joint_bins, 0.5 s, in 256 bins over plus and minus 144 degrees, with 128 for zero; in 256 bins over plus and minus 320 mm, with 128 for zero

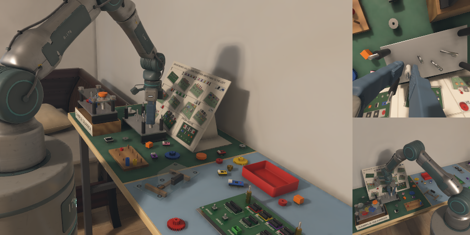R joints -55 49 87 1 43 60, 387 514 864, -1 1 -100, 10 99 1, 19. Torso joints 199. Base. Camera 355 -786 1363, 10 93 -35, 100 -9 5

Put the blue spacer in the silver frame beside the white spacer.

130 118 137 128 129 122 53 128 128 128 128
